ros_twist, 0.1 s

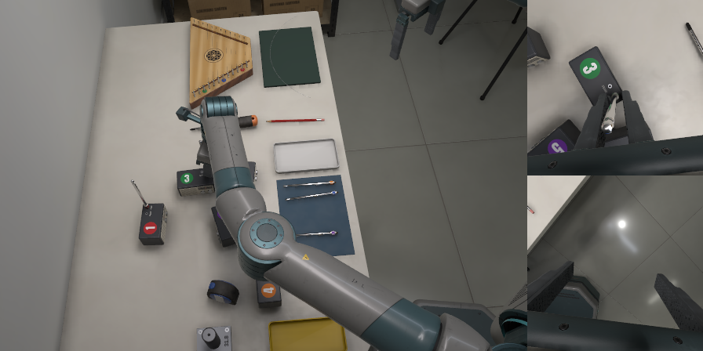R 721 -335 212, 0 0 -100, 0 -100 0, 128. L 844 280 72, 18 13 -97, 59 -81 0, 23. Camera 228 550 1126, 41 -30 -86, -64 -77 -4

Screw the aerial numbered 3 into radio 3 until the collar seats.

right_twist: {linear: {x: 0.000, y: 0.000, z: 0.000}, angular: {x: 0.00, y: 0.00, z: 0.00}}
right_gripper: {position: 0.128}
left_twist: {linear: {x: 0.011, y: -0.013, z: 0.000}, angular: {x: 0.02, y: -0.08, z: 1.49}}
left_gripper: {position: 0.023}
